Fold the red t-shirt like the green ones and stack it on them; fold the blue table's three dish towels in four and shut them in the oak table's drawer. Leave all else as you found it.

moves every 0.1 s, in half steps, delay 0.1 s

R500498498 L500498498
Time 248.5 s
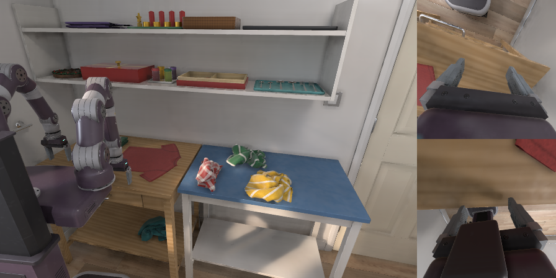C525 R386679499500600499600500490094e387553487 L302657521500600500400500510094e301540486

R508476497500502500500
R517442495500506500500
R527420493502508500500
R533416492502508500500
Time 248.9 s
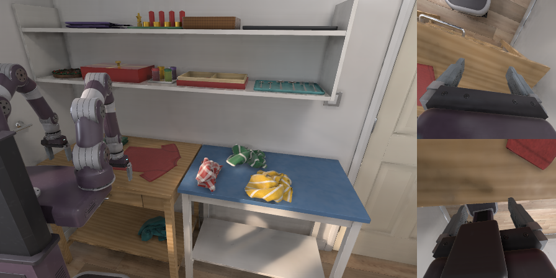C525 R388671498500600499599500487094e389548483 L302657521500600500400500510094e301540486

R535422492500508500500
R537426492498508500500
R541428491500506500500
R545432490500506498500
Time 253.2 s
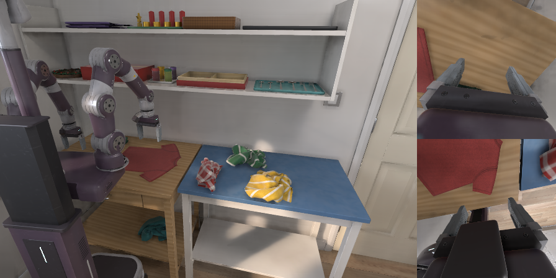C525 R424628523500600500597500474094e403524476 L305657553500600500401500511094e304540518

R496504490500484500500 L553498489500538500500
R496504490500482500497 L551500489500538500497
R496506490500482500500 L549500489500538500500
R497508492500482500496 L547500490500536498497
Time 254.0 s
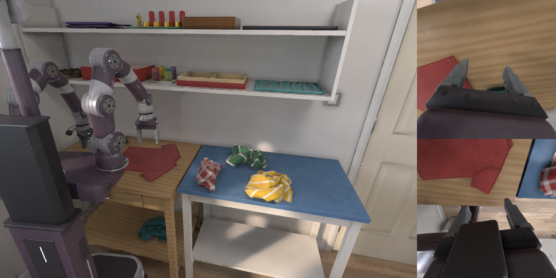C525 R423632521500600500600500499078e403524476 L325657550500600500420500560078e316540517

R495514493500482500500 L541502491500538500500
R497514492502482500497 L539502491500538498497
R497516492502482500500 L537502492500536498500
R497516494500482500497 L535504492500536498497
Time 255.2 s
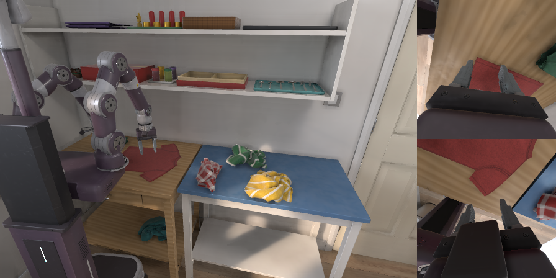C525 R421645518500600499592500539059e406528484 L349661546500600500496500600058e330544516

R497524496500482500500 L521506492500536498500
R497526494500482500497 L519506495500538500496
R497524496502484500500 L517508495500538500500
R497526496500484500497 L515508495500538500497
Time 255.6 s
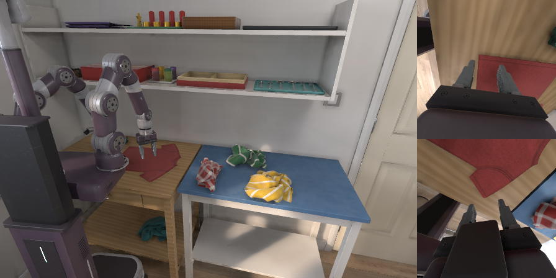C525 R421651517500600500586500551053e408530488 L353663545500600500524500597051e333546516

R497526496500482500500 L513508496500536500500
R497526496500482500496 L511508496500536498497
R497526496502482498500 L510508496500536498500
R497526496502482498497 L508510497500538500496
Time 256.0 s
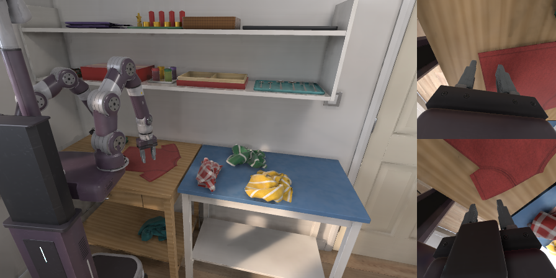C525 R421657517500600500579500562046e411533493 L357665544500600500549500587045e336548517

R498526498500482500500 L506510497500538500500
R500528498500484500497 L506510497500536500497
R500528498500484500500 L504510497500536500500
R498528498502484500500 L499512496500534500500
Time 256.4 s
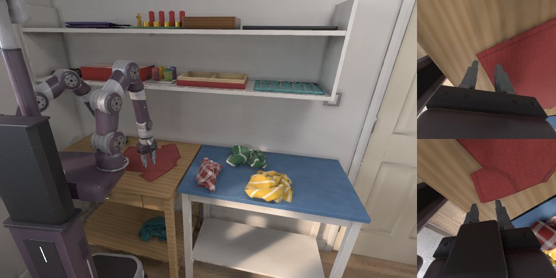C525 R421663516500600500570500571040e413538499 L358667544500600500572500570038e338550517

R498530498502490500500 L497516496500522498500
R498532498 L500520498
R497536496 L500528500
R500540498 L500534498
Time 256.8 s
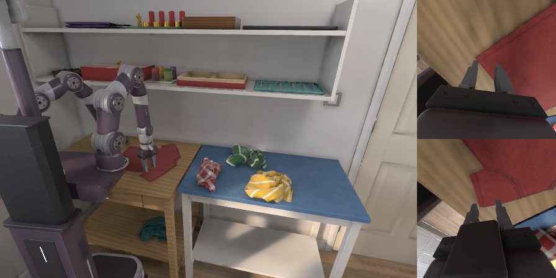C525 R420671516500600500566500576040e416543505 L358672544500600500580500559038e339552519

R500542498e514538536 L498536498
R498540498e515538540 L497536496
R498524500e511524527 L498522498
Re501508508
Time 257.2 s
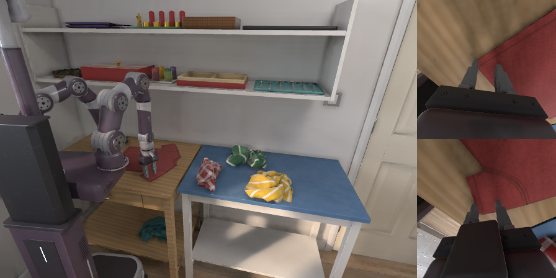C525 R420680516500600500566500576040e419551512 L358680544500600499580500560038e342558522

L498498498
R497498496
hold
hold
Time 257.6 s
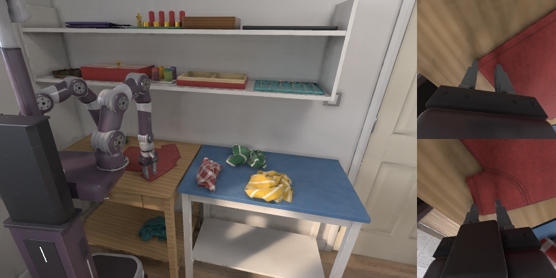C525 R420680516500600500566500575040e419552513 L358680544500600500580500560038e342559523

hold
hold
R498496500 L497498496
hold
R498498498
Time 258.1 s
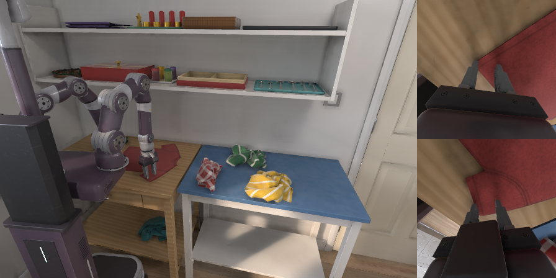C525 R420680516500600500566500575040e419552513 L358680544500600500580500560038e342559523

hold
hold
R498504498 L498504498
R498510498 L498510498
R500512500 L498512498
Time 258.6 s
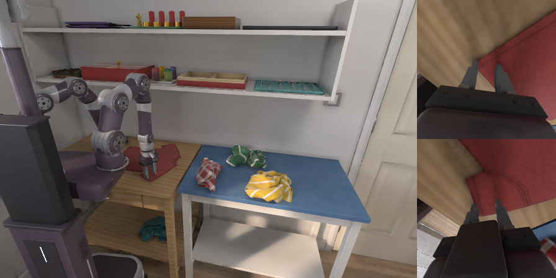C525 R420680516500600500566500575040e419553513 L358680544500600500580500560038e342559523

R500512500 L500512498
R498512498 L500512498
R497512496 L498512498
L498512498
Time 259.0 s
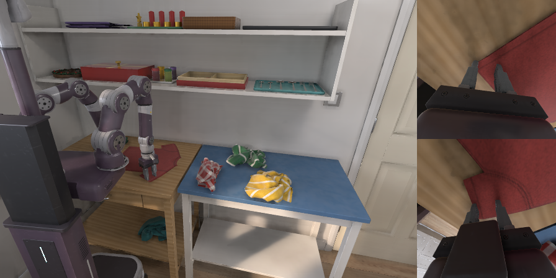C525 R420683517500600500566500576039e420556515 L358682544500600500580500560038e342561524

hold
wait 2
L498508498
R498504500500498498496 L498504498500500500496
R500502500 L500502498
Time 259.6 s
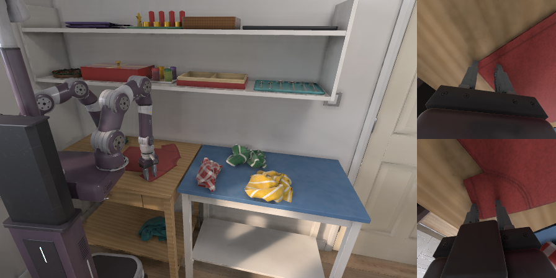C525 R420683516499600500566500575039e420556515 L358682544500600500580500560038e342561524

L500504500
R500504500502500500497 L500504500498500500497
hold
hold
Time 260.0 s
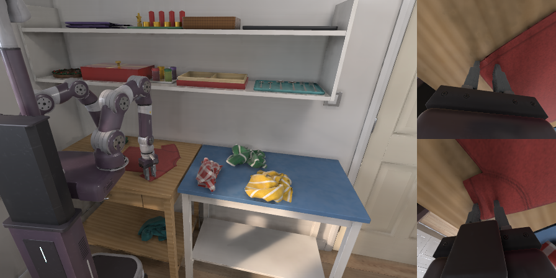C525 R420683517500600500565500576033e420556515 L358682544500600500580500560031e343561524

R500502500500500500497 L500504498500500500497
R502502502
R503504504502500500495 L500504500500502500496
R503502506 L502504502
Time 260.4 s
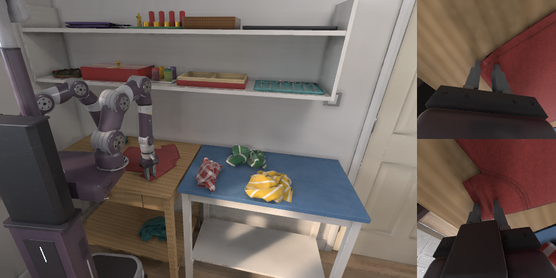C525 R420683517499600499565501576030e420556515 L358682544500600500580500560028e343561524

R505502505500500498495 L504504501500500500495
R505504507500500498500 L507504503
R505502507502500500495 L507504503500500500495
R505502507 L507504503
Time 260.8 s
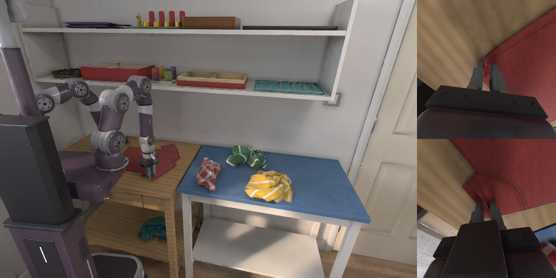C525 R421683517500600499565501576020e420556515 L359682544500600500580500560019e343561524

R505502505500500500494 L505504505500500500496
R505502507 L505504505
R505502507502500500497 L505504505500500500497
L505504503
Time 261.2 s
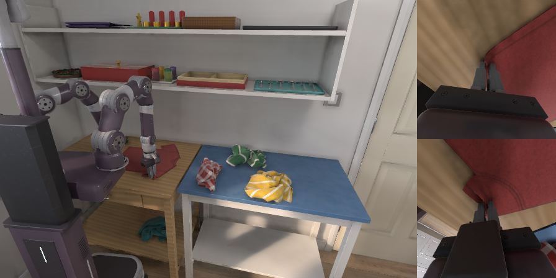C525 R422683519499600499565501576010e421556515 L360682546500600500580500560010e343562524

R503502504 L504504501
hold
hold
L500504500500500500495
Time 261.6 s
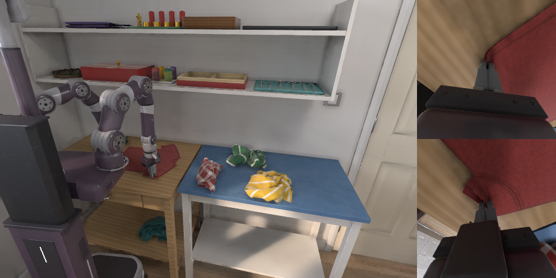C525 R423683520499600500565500576005e421556515 L361682546500600500580500560005e344562524

R502502502
hold
R500502502
hold
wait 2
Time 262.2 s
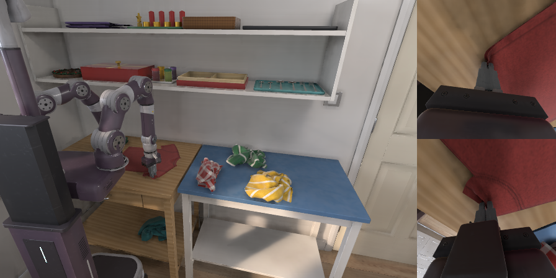C525 R423683520499600500565500576005e422556515 L362682546500600500580500560002e344562524

hold
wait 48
Re492504491
R500498500 L500500498
R499492496 L499492496
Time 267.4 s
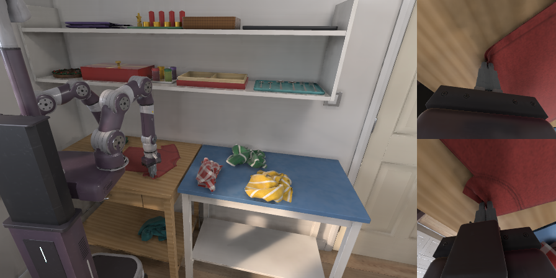C525 R423683520500600500565500576005e421556515 L362682546500600500580500560002e344562524

R499486492 L499486492
R498484488500500498495 L496484489
R496486487498500500500 L495488485498500500500
R493490485492500501500e489498482 L497492482494500501500e500498500
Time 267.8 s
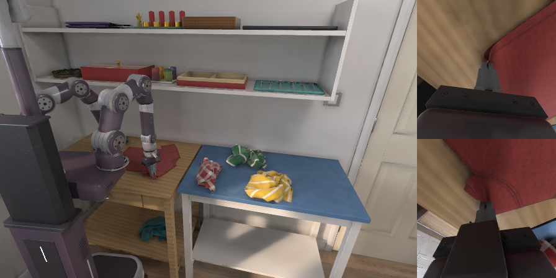C525 R423681518500600500565500576003e421554512 L361680545500600500580500560002e343560523

R497494482486500500500e487502482 L497496482492500499500e500498502
R498496478484500501500 L497496480490500500500e498500500
R496496476484500501500 L494496477490500502500
R493498473484500501500 L493496473490500502500
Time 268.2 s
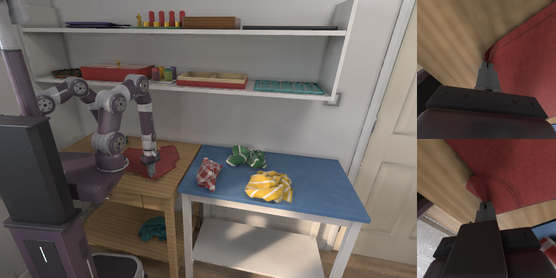C525 R423680515499600492565507576003e419553510 L361679541500600495580504560002e343559522

R493498469486500500500 L493496471490500500500
R493496469486500502500 L493498469490500500500
R490496465484500503500 L490498465488500502500
R490498463484500501500 L489498461488500502500
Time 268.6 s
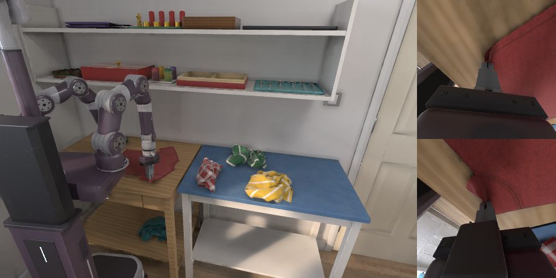C525 R422679508498598480565517574003e418554510 L360679534499599487580509559002e343558521

R489500459486500500500 L491498459490500500500
R488498455486500502500 L490498455490500500500
R488498451484500503500 L488498453490500502500
R488498451484500501500 L488498451490500502500
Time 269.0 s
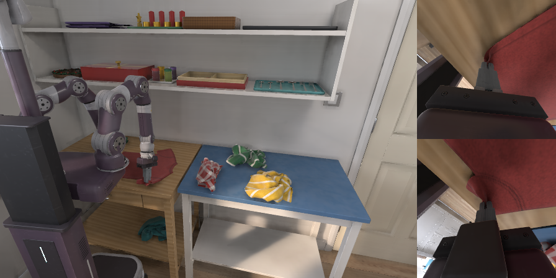C525 R420679501497596471565524572003e418555510 L358678527498598480580513558002e343558520

R491500461488500500500 L489498459490500502500
R494498479 L494498479
R497498492
hold
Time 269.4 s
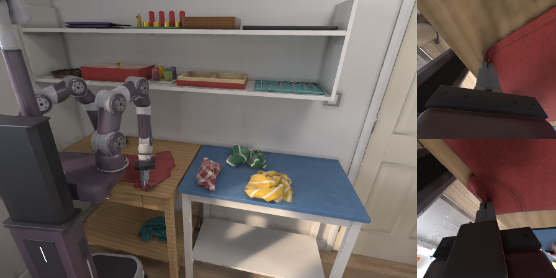C525 R418679493497593463565530570003e418556510 L356678519497597474580518557002e344557518

hold
hold
R498482502499494504500 L498494500498490502500
R499466506499486506500 L498488500497480507500
R500462510499484506500 L498486502495476507500
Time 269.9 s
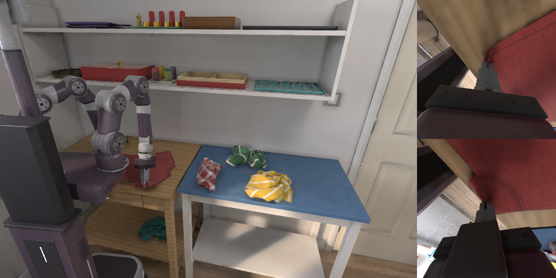C525 R418678493496593463563531571003e418555510 L356678519497596474578519560002e344557519

R501464516499484506500 L499488504495476507500
R502466524497482509500 L499490508495476509500
R503468530497482509500 L499490508495476509500
R504472536499482508500 L500490510497476509500
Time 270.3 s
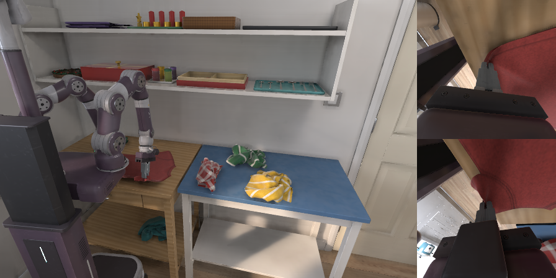C525 R419670497496592462552535578003e416548508 L357675521497595470565525572002e343556520

R505476542499482508500 L500492512497476509500
R506480546499482508500 L500494514495478509500
R506484548499484508500 L501494516495478509500
R507488550499484508500 L500496514497476509500
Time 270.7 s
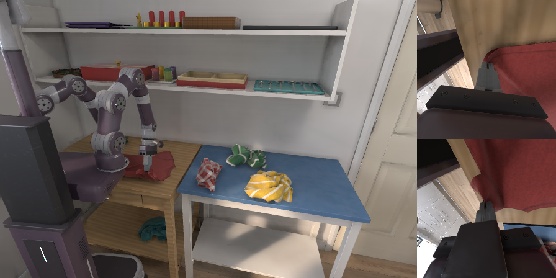C525 R420665508496592460537538584003e415546509 L357674524496594466548532582002e342557522

R507492552499482506500 L501496516497476509500
R505498554499482506500 L499498516496476511500
R505502554501484508500 L499500516496476511500
R507506552501484508500 L501502516498478511500
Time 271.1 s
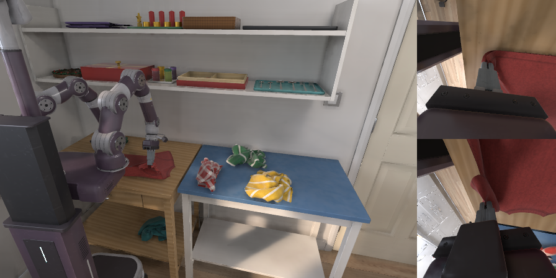C525 R422664519496591458524541588003e414548513 L357673528496592462530537588002e341559524

R507512550501482508500 L500504514497478509500
R506516546501482508500 L500504512497478509500
R506520544499484508500 L500506514498476511500
R506524537499484506500 L500508512496476511500
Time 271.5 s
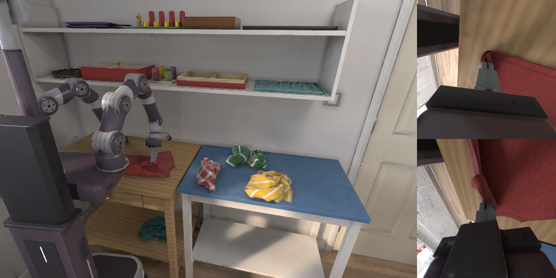C525 R424667530495591458510542590003e415554520 L358674531496591459512541591002e341562527

R505528532501484506500 L500508510496478511500
R502530526501482508500 L499508506496478513500
R501530520501482508500 L499510504498478513500
R500532514501484508500 L498510502498478511500
